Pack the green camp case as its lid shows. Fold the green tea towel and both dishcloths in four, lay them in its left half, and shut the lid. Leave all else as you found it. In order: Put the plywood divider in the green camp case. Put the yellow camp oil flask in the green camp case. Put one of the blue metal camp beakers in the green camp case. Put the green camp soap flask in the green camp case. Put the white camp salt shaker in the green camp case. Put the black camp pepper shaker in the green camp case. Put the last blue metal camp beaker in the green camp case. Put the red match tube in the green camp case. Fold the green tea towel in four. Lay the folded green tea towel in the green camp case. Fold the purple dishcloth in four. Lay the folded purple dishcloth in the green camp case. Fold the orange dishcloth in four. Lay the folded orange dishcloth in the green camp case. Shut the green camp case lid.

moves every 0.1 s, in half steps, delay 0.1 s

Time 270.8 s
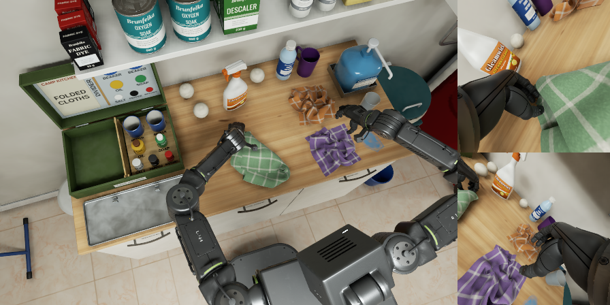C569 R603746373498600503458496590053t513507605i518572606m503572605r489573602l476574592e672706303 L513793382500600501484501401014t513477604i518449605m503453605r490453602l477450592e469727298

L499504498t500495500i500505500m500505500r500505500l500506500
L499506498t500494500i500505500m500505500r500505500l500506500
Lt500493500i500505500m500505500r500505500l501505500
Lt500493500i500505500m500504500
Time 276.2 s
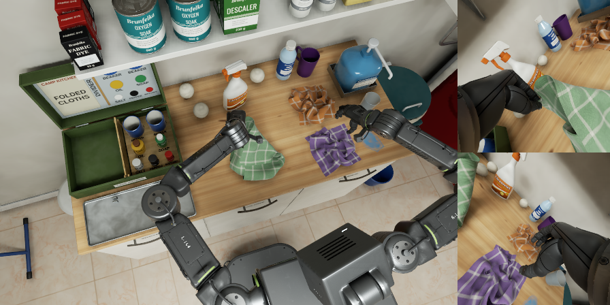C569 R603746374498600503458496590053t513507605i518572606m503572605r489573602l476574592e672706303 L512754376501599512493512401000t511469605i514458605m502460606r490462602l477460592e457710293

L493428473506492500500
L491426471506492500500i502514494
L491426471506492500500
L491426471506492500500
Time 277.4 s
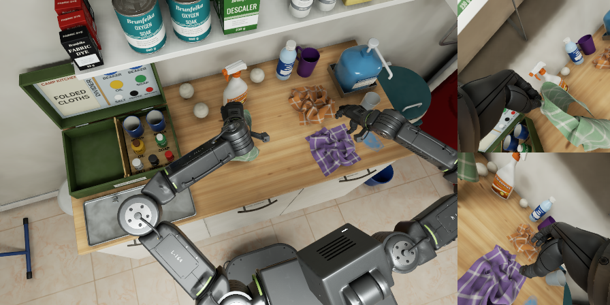C569 R603746374498600503458496590053t513507605i518572606m503572605r489573602l476574592e672706303 L508716363498597524508524403000t513466605i518457606m504465604r490462602l477460592e451685282

L470430480506494500500e489466468
L468430479507496502500e493460465
L468430481507496502500e494458462
L468430479507496502500e493468465
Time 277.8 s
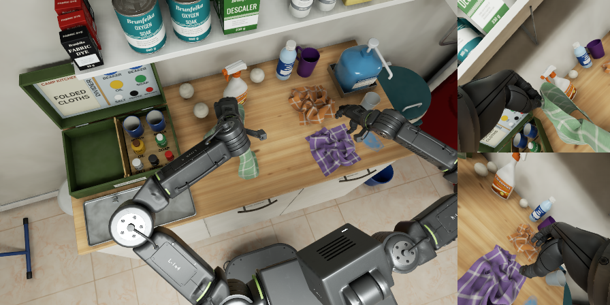C569 R603746374498600503458496590053t513507605i518572606m503572605r489573602l476574592e672706303 L503704360497596528511528405000t513466605i518457606m504465604r490462602l477460592e449677276

L470432480506494500500e493478471
L471436482506494500500e494482475
L474444485506496500500e498478473
L479456488e500476475
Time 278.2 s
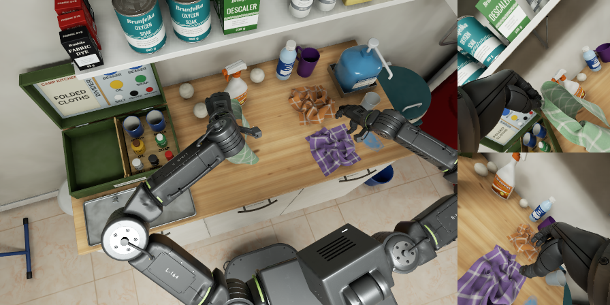C569 R603746374498600503458496590053t513507605i518572606m503572605r489573602l476574592e672706303 L498692357496595531514532406000t513466605i518457606m504465604r490462602l477460592e448672270

L484468489504498501500e502478480
L491480492
hold
hold
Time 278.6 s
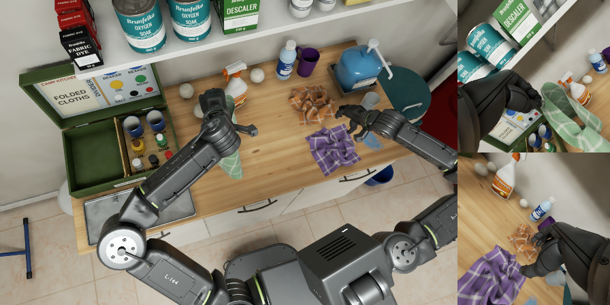C569 R603746374498600503458496590053t513507605i518572606m503572605r489573602l476574592e672705303 L495686356495594534515534407000t513466605i518457606m504465604r490462602l477460592e448668266

hold
hold
hold
hold
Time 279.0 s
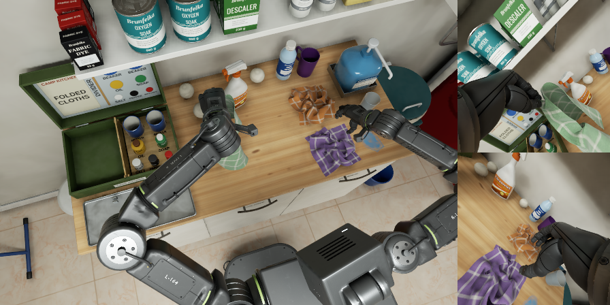C569 R603746374498600503458496590053t513507605i518572606m503572605r489573602l476574592e672705303 L495685356495594534515534407000t513466605i518457606m504465604r490462602l477460592e448668266

hold
hold
hold
hold
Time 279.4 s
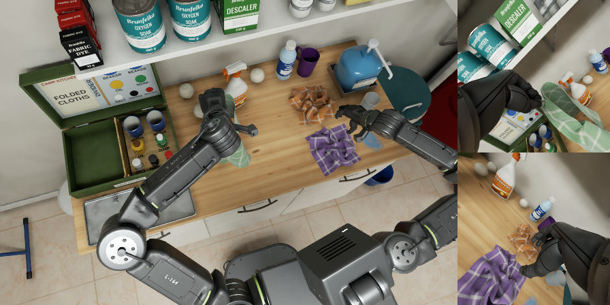C569 R603746374498600503458496590053t513507605i518572606m503572605r489573602l476574592e672705303 L495685356495594534515534407000t513466605i518457606m504465604r490462602l477460592e448668266

hold
hold
hold
hold
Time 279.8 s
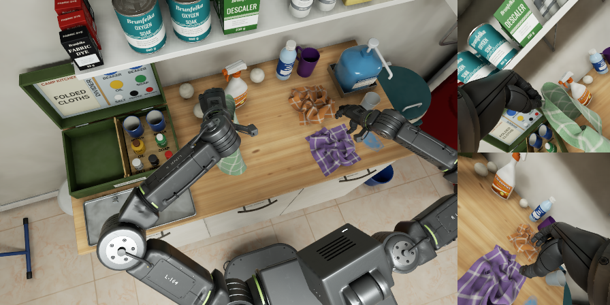C569 R603746374498600503458496590053t513507605i518572606m503572605r489573602l476574592e672705303 L495685356495594534515534407000t513466605i518457606m504465604r490462602l477460592e448668266

hold
hold
hold
hold
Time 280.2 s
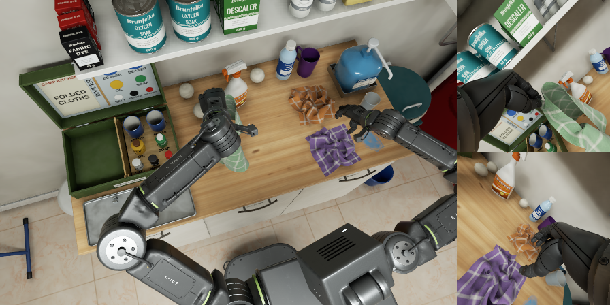C569 R603746374498600503458496590053t513507605i518572606m503572605r489573602l476574592e672705303 L495685356495594534515534407000t513466605i518457606m504465604r490462602l477460592e448668266

hold
hold
hold
hold
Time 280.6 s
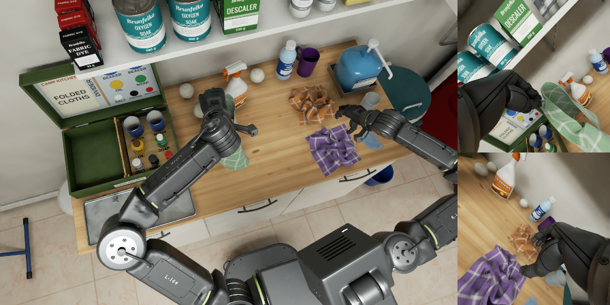C569 R603746374498600503458496590053t513507605i518572606m503572605r489573602l476574592e672705303 L495685356495594534515534407000t513466605i518457606m504465604r490462602l477460592e448668266

hold
hold
hold
hold
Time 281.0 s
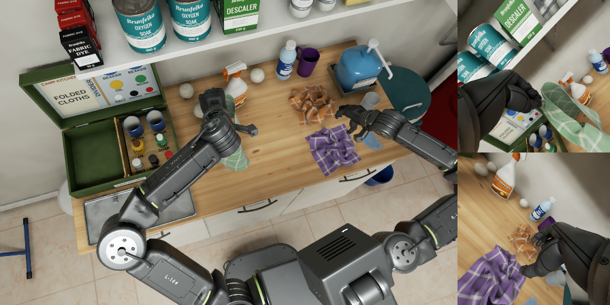C569 R603746374498600503458496590053t513507605i518572606m503572605r489573602l476574592e672705303 L495685356495594534515534407000t513466605i518457606m504465604r490462602l477460592e448668266

hold
hold
hold
hold
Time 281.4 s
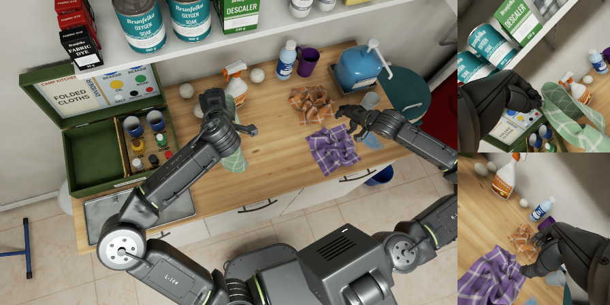C569 R603746374498600503458496590053t513507605i518572606m503572605r489573602l476574592e672705303 L495685356495594534515534407000t513466605i518457606m504465604r490462602l477460592e448668266

hold
hold
hold
hold
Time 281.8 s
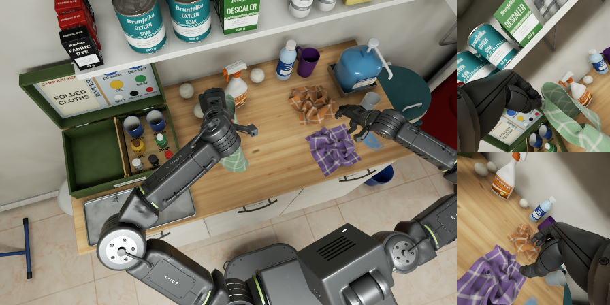C569 R603746374498600503458496590053t513507605i518572606m503572605r489573602l476574592e672705303 L495685356495594534515534407000t513466605i518457606m504465604r490462602l477460592e448668266

hold
hold
hold
hold
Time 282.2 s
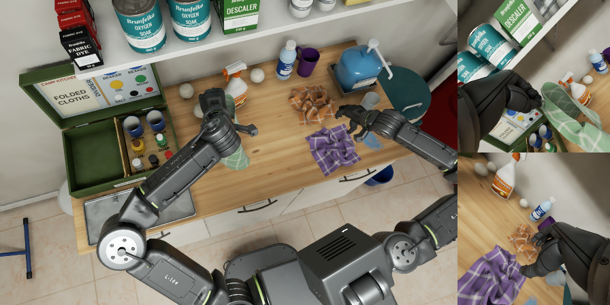C569 R603746374498600503458496590053t513507605i518572606m503572605r489573602l476574592e672705303 L495685356495594534515534407000t513466605i518457606m504465604r490462602l477460592e448668266

hold
hold
hold
hold
